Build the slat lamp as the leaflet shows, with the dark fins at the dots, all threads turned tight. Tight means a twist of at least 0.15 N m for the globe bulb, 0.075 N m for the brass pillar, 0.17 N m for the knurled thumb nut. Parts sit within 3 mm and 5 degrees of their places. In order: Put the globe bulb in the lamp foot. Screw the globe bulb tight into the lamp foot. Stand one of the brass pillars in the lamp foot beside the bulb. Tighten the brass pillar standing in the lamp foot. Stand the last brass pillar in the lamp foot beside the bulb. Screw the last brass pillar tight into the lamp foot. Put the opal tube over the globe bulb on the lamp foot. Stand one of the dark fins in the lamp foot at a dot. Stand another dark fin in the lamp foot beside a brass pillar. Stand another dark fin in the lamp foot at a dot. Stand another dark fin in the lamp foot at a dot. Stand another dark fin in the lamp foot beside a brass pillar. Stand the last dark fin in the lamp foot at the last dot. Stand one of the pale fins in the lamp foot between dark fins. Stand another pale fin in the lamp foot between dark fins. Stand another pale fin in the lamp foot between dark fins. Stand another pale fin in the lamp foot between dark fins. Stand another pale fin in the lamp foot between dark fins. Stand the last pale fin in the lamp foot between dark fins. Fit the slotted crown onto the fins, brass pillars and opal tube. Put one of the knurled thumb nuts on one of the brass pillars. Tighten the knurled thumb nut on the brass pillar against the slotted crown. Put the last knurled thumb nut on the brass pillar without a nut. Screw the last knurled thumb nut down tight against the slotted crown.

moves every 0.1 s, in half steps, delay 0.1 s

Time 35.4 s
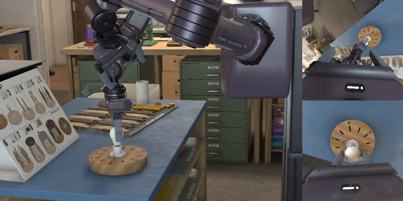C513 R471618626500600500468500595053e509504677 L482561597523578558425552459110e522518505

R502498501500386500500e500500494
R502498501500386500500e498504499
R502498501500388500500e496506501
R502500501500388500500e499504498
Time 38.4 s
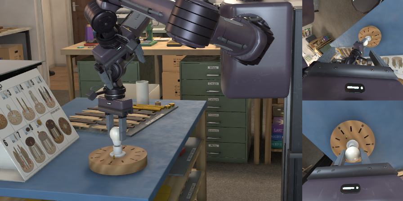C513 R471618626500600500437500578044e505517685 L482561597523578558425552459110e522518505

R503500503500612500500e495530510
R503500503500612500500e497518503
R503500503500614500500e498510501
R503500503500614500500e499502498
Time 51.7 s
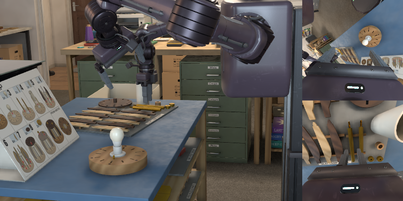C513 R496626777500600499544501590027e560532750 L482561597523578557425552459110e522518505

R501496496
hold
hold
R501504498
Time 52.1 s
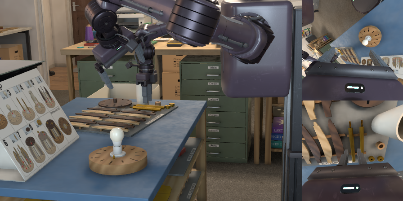C513 R495626777500600499544501590027e561532750 L482561597523578557425552459110e522518505

R501510498
R501520496502498499500
R498530494
R499536496
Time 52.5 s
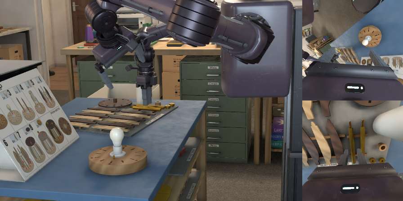C513 R495630776500600500544500590027e560532750 L482561597523578557425552459110e522518505

R499532498e485522498
R501520498e492518500
R504510499500502500473e491510498
R501502498e491506498
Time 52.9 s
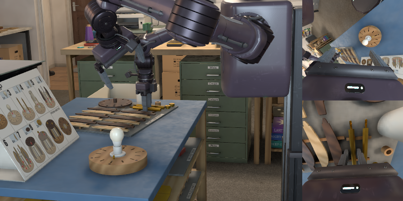C513 R495637776500600500544500590027e557536750 L482561597523579557425552459110e522518505

hold
hold
hold
hold
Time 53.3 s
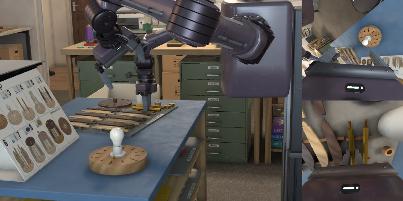C513 R495637776500600500544500590015e557536750 L482561597523578557425552459110e522518505

L502500499500500500460
R502490499 L502502506500500500460
R503480497500498500500 L501506516502500499460
R500466487498494501500 L499514538503502497460
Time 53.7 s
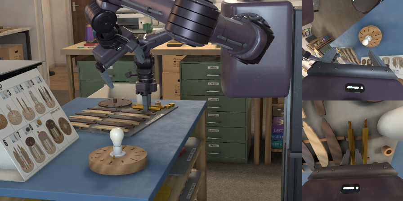C513 R495636776500600500544500590014e557536750 L482562599523578557425552459096e522518506

R499456475496490499500 L496520557505502494460
R494456452489478497500 L492526573506502492460
R491462428480464495500 L490528580506502492460
R489468412474454497500 L491530582507500494468e450506550
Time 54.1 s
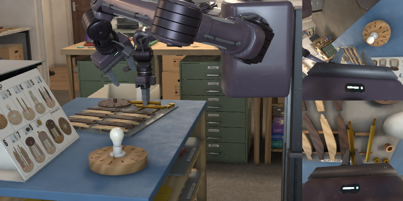C513 R494628769502600494532505595014e559534750 L480567613528575559427557462050e514519512

R490470401470450498500 L493530583508500493500e453510551
R491470398469448501500 L493528583508502493500
R491470398468448503500 L493528583508502493500
R490472401467448508500e465484487 L491530582507502494500
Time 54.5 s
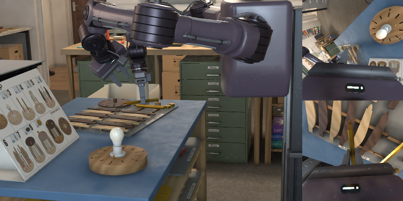C513 R491622748508596474494527596014e555532749 L478573632534570563430563467026e503521523

R490472401465448510500e462480484 L491530582507502494500
R490470403464448513500e462486484 L491528584508502493500
R490472403463450515500e459486481 L491528584508502493500
R490470403461452518500e461490482 L491528582507502494500
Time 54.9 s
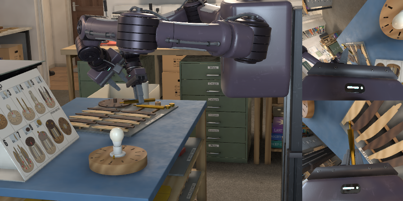C513 R488616727515588454456548576014e549529746 L475580651539565565433569472026e494526538

R490470403463454521500e465492481 L493528581507502494500
R490470403463456523500e468498484 L494528579507502494500
R491470407464458525500 L494524571507500494500
R492474417467466522500 L494518556505500496500
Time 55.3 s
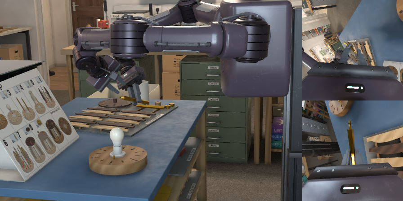C513 R486610706521575438426554540014e543527743 L473587670544560567437573476026e488532556

R494478431472474519500 L495514541503500497500
R497486455483484513500 L499508525
R500492477492492507500 L501504510502500499500
R501494489 L501498502
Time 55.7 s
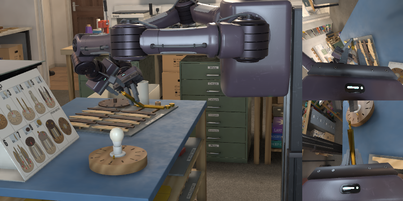C513 R484606694524566429415550517014e540528742 L472590678546557568438576478026e488535566

L501498498
hold
hold
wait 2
L502498493
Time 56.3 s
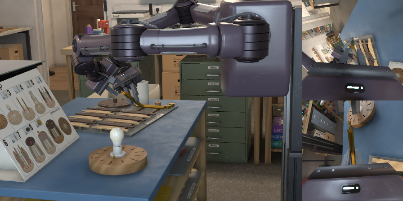C513 R484606693525566429415550516014e539528742 L472590678546557568438576478026e488535567

hold
hold
hold
L506502500
L512508505
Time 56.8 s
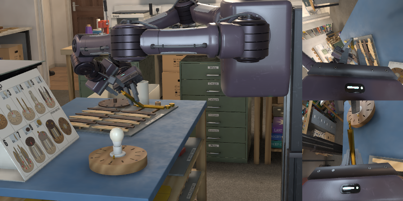C513 R484606693525566429415550516014e539528742 L472590678546557568438576478026e488535567

L520516517
L525524528502502499500
L528528531
L526526530
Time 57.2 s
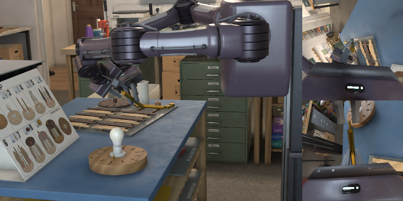C513 R484606693525566429415550517014e539528742 L475594682546557568438576479026e488538570

L518518520
L511510509500500500474
hold
hold
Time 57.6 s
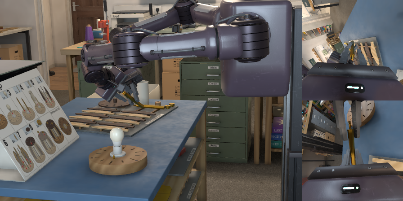C513 R484606693525566429415550516014e539528742 L479598687547556568438576479026e488541574

L503498497
hold
hold
hold
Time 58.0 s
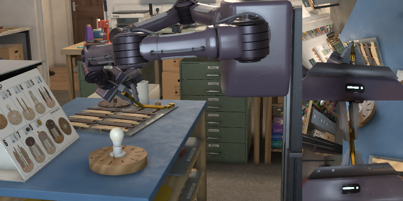C513 R484606693525566429415550516014e539528742 L479598688547556568438576479013e488541574

hold
R503498497498500501513
hold
hold
hold
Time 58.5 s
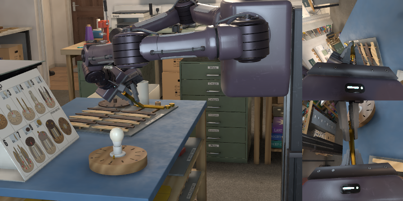C513 R484606693525566429415550516014e539528742 L479599688547557568438576479013e488541574

hold
hold
hold
R501494502
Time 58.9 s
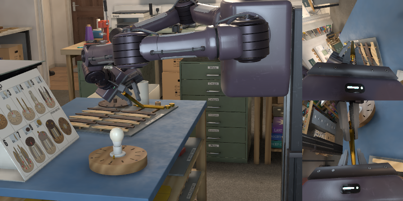C513 R484606693525565428415550516027e540528742 L479599688547557568438576479013e488541574

R498488509502500499500
R497482520504502499500
R498480534505504496500
R503488553512512490500e488472487
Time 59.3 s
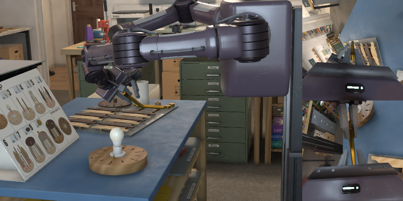C513 R483604697524566429415550518027e539527741 L479599688547557568438576479013e488541574

R509500566521520486500e495474491
R516512577528528481500e504486499
R520522584533536478500
R523526585535540477500
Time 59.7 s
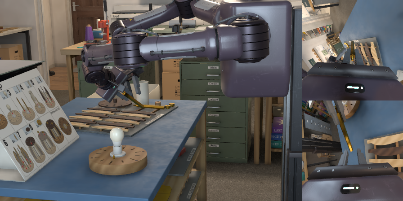C513 R485605713521575437427555541027e540522741 L479599688547557568438576479013e488541574

R521526586535542477500
R520526584534542480500
R520526584535544484500
R523526585533546486500
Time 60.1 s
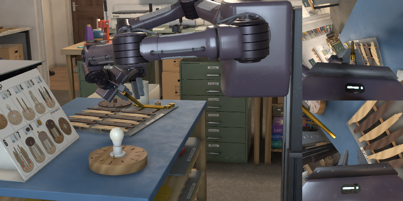C513 R489611733516586452455549574027e545523744 L479599688547557568438576479013e488541574

R523524585532546488500
R521524586533546490500
R520524588533546492500
R520524588530546497500
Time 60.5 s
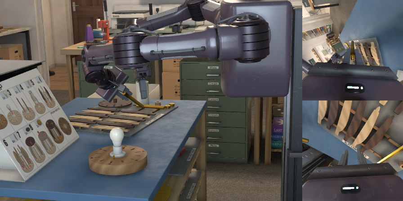C513 R493617753510595470490531595027e552525747 L479599688547557568438576479013e488541574

R522522587529548500500
R521522586527546500500
R520522582525544501500
R517518572522538504500e512520505
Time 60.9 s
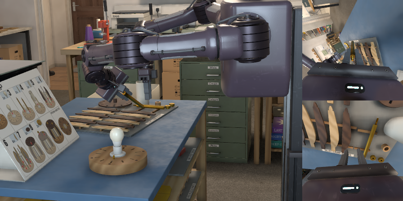C513 R497623773503599489525510596027e558529750 L479599688547557568438576479013e488541574

R514512556518528503500e507518504
R510506533511516503500
R506502515507508502500
hold
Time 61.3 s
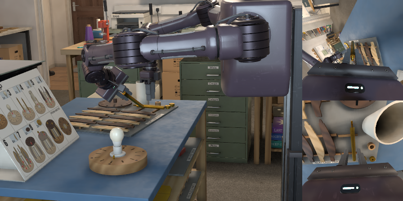C513 R499626784500600499543501590027e561532751 L479599688547557568438576479013e488541574

hold
R501496498500500500500
hold
hold
R503504495
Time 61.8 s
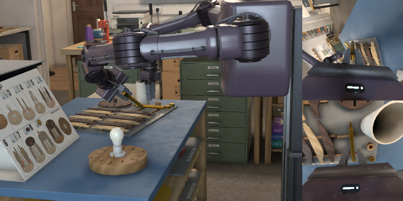C513 R499626785500600500544500590027e562532751 L479599688547557568438576479013e488541574

R501510496
R499522498
R501532498
R501536496
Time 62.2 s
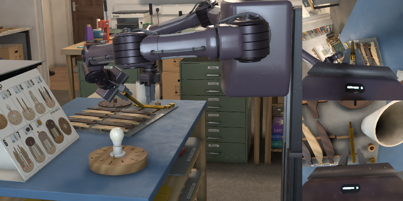C513 R499629785500600500544500590027e560533750 L479599688547557568438576479013e488541574

R501532498
R501520498
R503510497500502500473
R503502497
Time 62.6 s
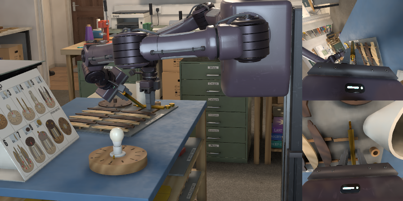C513 R499636785500600500544500590027e558535750 L479599688547557568438576479013e488541574

hold
hold
hold
hold
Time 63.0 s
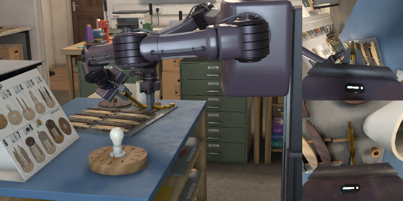C513 R499637785500600500544500590014e557535750 L479599688547557568438576479013e488541574

L503498495
R501492498 L502498487496498501500
R501486498 L500498473491496505500
R503472495 L497496449478494509500e494458481
R505464494 L496496424464492513500
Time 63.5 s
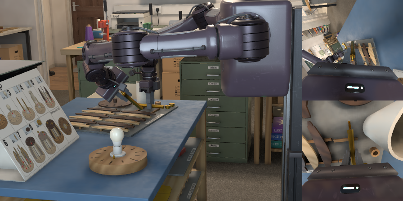C513 R498635785500600500544500590014e558535750 L478599684544562565437573473013e488540572

R503464497 L496498407453488518500
R503470497 L493498400447484520500
R503482497 L490496397448482522500
L490496395449482523500e515428502
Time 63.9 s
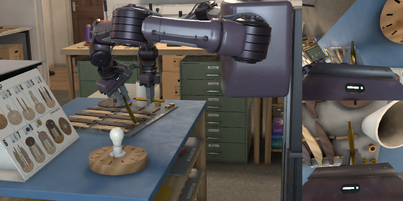C513 R499629784500600500544500590014e560533750 L477599663527587542433549444013e488525565

L492496394449484525500
L491496398454486526500
L494502416463490523500
L496506437473496516500
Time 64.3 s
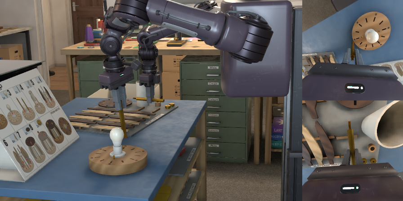C513 R499629785500600500544500590014e560533750 L474598642506599510435512425013e492511565

R501496498 L499508463486498508500
L501508483495500504500
hold
hold
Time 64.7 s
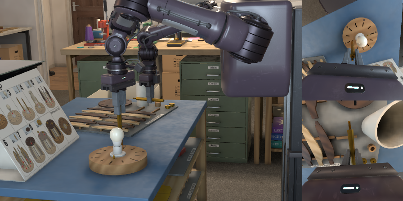C513 R499629785500600500544500590014e560533750 L474600635500600500436500423013e493509565

hold
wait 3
R503494497
hold
R503496497
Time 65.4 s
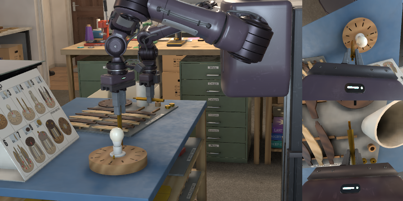C513 R499629785500600500544500590014e560533750 L474600635500600501436501423013e493509565

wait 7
L501500498
L503502497
L503504497
L501506498
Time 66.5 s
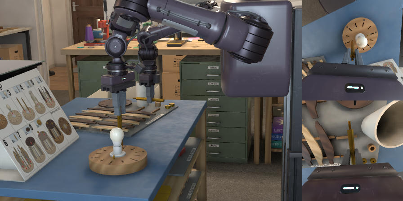C513 R499629785500600500544500590014e560533750 L474601635500600501436501423013e493509565

L501508498
L503508497
L501498498
L501498498
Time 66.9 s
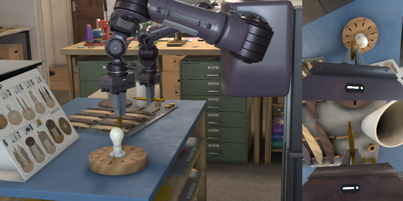C513 R499629784500600500544500590014e560533750 L474602635500600501436500423013e492510566

hold
hold
hold
hold
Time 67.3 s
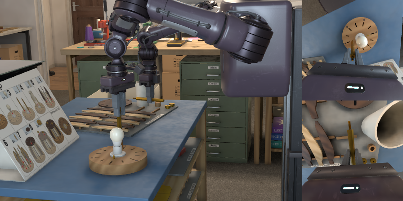C513 R499629785500600500544500590014e560533750 L473602635500600501436500423013e492510566

L505496496
L503494497
L504492499
L504492499498500501500e504490513
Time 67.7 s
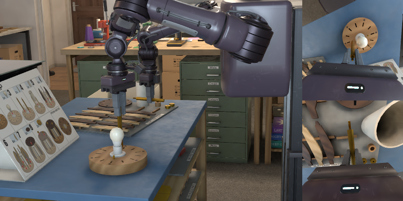C513 R499629785500600500544500590014e560533750 L474601635500600501436501423013e492510565

Le507482517
L501494498
L503496497
hold
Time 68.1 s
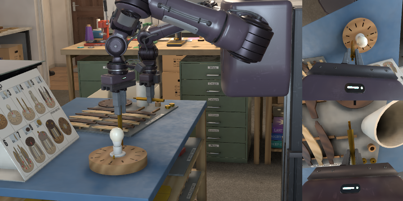C513 R499629785500600500544500590014e560533750 L474600635500600500436500423013e493507567

hold
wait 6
L503500497
L503502497
L503506497e500500506
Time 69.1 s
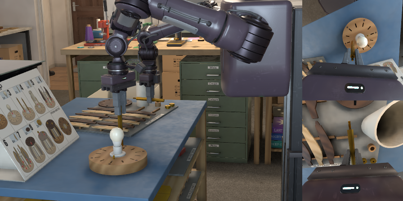C513 R499629785500600500544500590014e560533750 L474601635500600500436500423013e493507567

L503508497e500502506
L503506497e500504506
L503506497e497506505
L501506498e497506505
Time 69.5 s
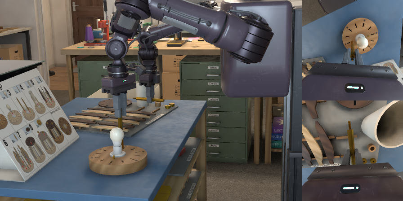C513 R499629785500600500544500590014e560533750 L474603635500600500436500423013e493508567

L501508498e498506507
L503508497
L501498498
hold
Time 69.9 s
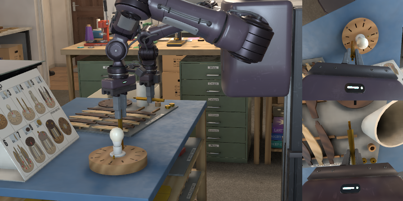C513 R499629784500600500544500590014e560533750 L474604635500600500436500423013e493508567

hold
hold
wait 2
L501498498501548502500
L501498498501596502500
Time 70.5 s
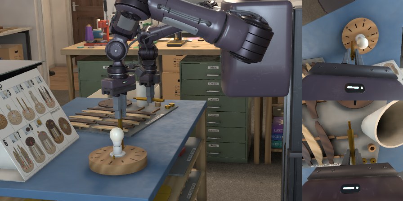C513 R499629785500600500544500590014e560533750 L474604635500600500436500423013e493508567

L501498498501612502500e513474515
L501500498500614500500
L502500499500614500500e514472521
L502500499501612502500
